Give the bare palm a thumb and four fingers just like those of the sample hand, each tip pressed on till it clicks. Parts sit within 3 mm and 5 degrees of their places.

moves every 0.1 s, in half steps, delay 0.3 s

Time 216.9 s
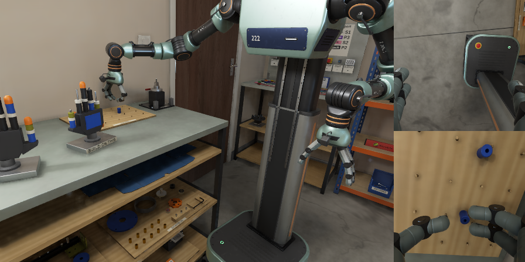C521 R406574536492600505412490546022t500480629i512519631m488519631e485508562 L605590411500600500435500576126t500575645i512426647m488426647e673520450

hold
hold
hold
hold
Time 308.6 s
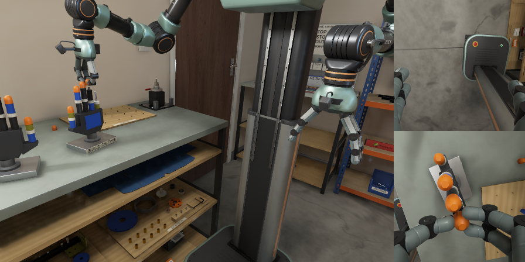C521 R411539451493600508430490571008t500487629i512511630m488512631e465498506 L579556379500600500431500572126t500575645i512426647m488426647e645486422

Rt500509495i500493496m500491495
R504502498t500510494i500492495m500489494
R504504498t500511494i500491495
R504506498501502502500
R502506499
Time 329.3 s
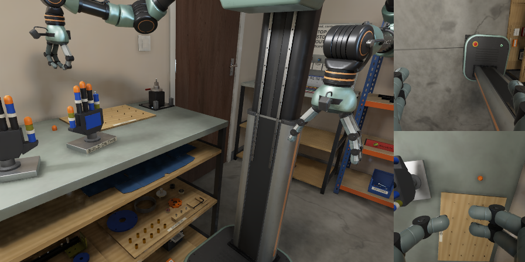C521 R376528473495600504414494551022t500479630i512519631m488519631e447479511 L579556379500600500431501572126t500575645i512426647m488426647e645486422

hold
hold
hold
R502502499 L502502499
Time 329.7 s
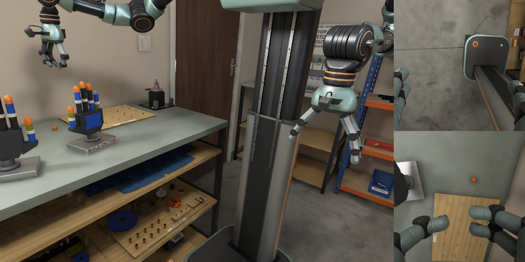C521 R374528474495600504414494550022t500479630i512519631m488519631e446479510 L579556379500600500431501572126t500575645i512426647m488426647e645486422

R503510501e500510500 L502510499e500512500
R503520501e500524500 L503522501e500524500
R503530501e499536503 L503534501e500536500
R502540499e500542500 L503544501e499542503
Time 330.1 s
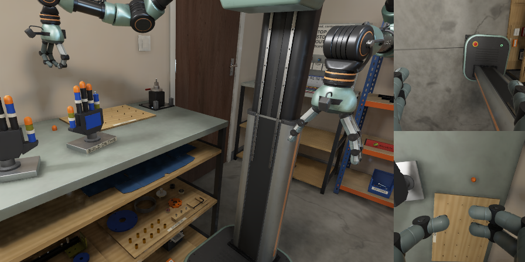C521 R374529474495600504414493550022t500479630i512519631m488519631e446479510 L579557379500600500431501572126t500575645i512426647m488426647e644487422

R502550499e502546499 L502552499e496546504
R504550498e502546499 L502550499e497544504
R504544500e500544500 L502546499e498544501
R503540501e500542500 L503542501e500542500
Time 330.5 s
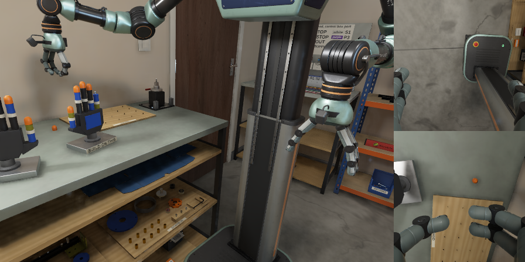C521 R374538474495600504414493550022t500479630i512519631m488519631e446488509 L579566379500600500431500572126t500575645i512426647m488426647e644495423

R503540501e500542500 L503542501e500542500
R503536501e500540500 L503538501e502540499
R503538501e500542500 L502542499e502542499
R502540499e500542500 L502544499e500542500
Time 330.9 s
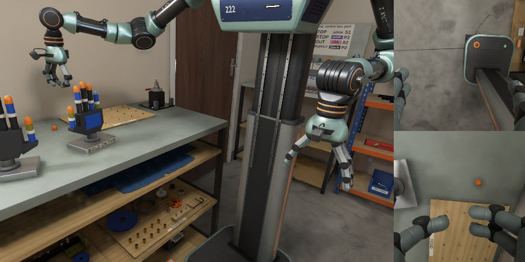C521 R374547474495600504414493550022t500479630i512519631m488519631e447497509 L579575379500600500431500572126t500575645i512426647m488426647e644504423

R502538499e500540500 L502540499e500540500
R502538499e500542500 L503540501e500540500
R503538501e501540502 L503538501e502540499
R504540500e501542502 L503540501e502542499
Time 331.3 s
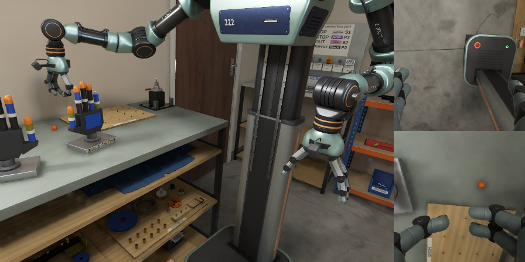C521 R374556474495600504414493550022t500479630i512519631m488519631e447506509 L579584379500600500431500572126t500575645i512426647m488426647e644513423

R503536501e499542503 L502538499e501542497
R503538501e498540501 L502540499e500542500
R502540499e500542500 L502542499e500542500
R504540498e500542500 L503542501e500542500
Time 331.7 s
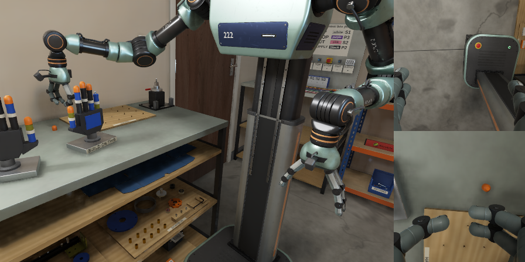C521 R374565474495600504414493550022t500479630i512519631m488519631e447515509 L579593379500600500431500572126t500575645i512426647m488426647e644522423

R502534499e498540501 L503538501e504542498
R503526501e497538504 L503530501e506540495
R503514501e497524504 L502516499e504526496
R502504499 L502506499
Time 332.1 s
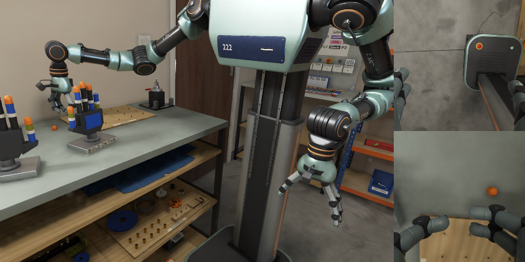C521 R374574474495600504414493550022t500479630i512519631m488519631e447524509 L579601379500600500431500572126t500575645i512426647m488426647e644531423

hold
hold
hold
R480508510500496500500
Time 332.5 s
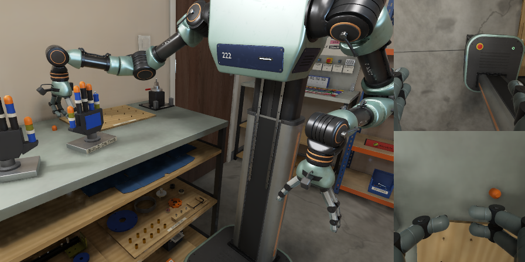C521 R374575474495600504414493550022t500479630i512519631m488519631e446527510 L579603379500600500431501572126t500575645i512426647m488426647e645534422

R455516522497490499500
R442520527497488499500
R439520526498488501500
R448518522500490500500
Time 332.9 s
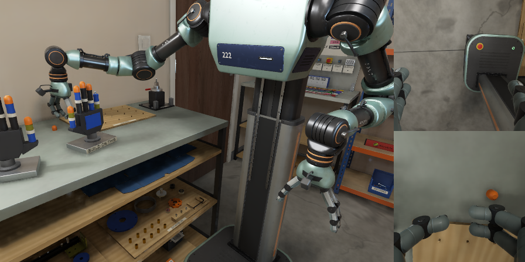C521 R369577476495600503412494547022t500479630i512519631m488519631e445526506 L579604379500600500431500572126t500575645i512426647m488426647e644534422

R461512520500492500500
R480506510501494502500
hold
hold
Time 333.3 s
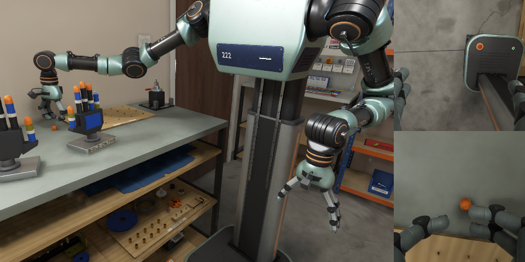C521 R358582481496600501409496541022t500479630i512519631m488519631e439521496 L579604379500600500431501572126t500575645i512426647m488426647e644534422

hold
hold
hold
hold
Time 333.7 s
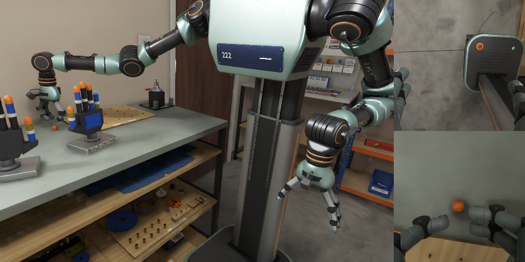C521 R357582481495600502408495540022t500479630i512519631m488519631e438521496 L579604379500600500431501572126t500575645i512426647m488426647e644534422

R502496499
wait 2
R504496500
hold
R503506501
R504526498
R504538496
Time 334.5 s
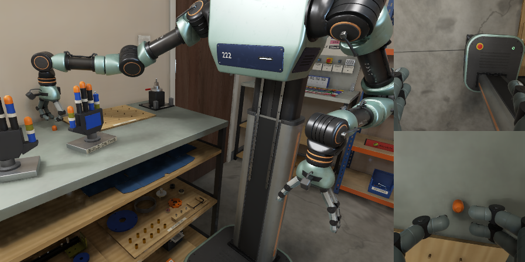C521 R357582481495600502408495540022t500479630i512519631m488519631e438521496 L579604379500600500431501572126t500575645i512426647m488426647e644534422

R503538496
R502528499
R503520501
R503510501
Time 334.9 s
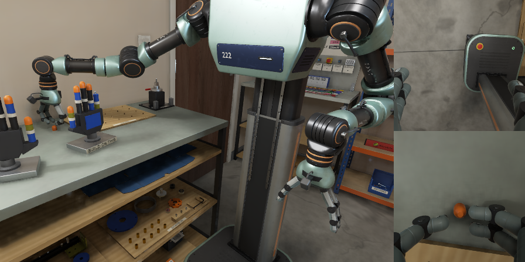C521 R358588481495600502408495540022t500479630i512519631m488519631e438522493 L579604379500600500431501572126t500575645i512426647m488426647e644534422

hold
hold
hold
Rt500506500i500494500m500495500
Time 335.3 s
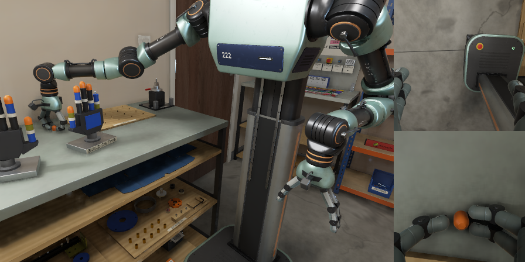C521 R358592481495600502408495540022t500479630i512519631m488519631e438522492 L579604379500600500431501572126t500575645i512426647m488426647e644534422

hold
Ri500494500m500495500
Rt500504500i500494500m500495500
Ri500494500m500495500
Rt500499499i500499499m500499499
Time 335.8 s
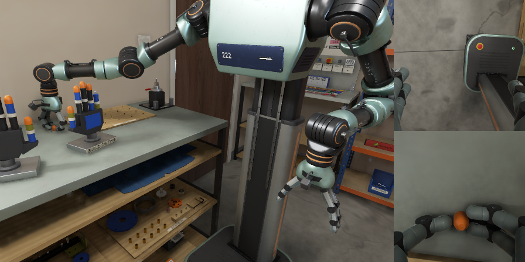C521 R358592481495600502408495540013t500484630i512514631m488515631e438522492 L579604379500600500431501572126t500575645i512426647m488426647e644534422

Rt500502497i500498497m500498498
Rt500506495i500496496m500496497
Rt500508495i500494497m500494497
hold
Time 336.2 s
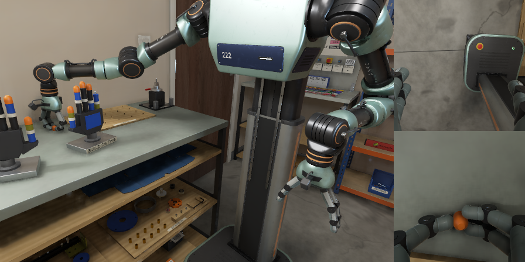C521 R358592481495600502408495540010t500484630i512511631m488513631e438522492 L579604379500600500431501572126t500575645i512426647m488426647e644534422

R504488498i500493497m500494497
R504472498t500507497
R511458495500502500500m500494497
R527454487500504500500
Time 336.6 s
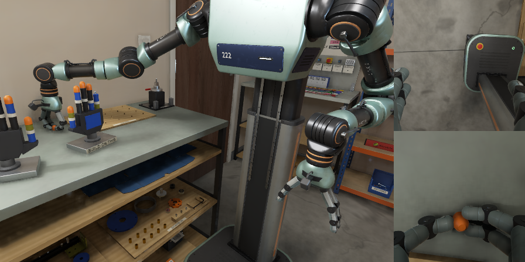C521 R358592481495600502408495540008t500486629i512511630m488512630e438522492 L579604379500600500431501572126t500575645i512426647m488426647e644534422

R546458475500508500500
R564466463500508500500
R576472455500508500500
R579476452500508500500
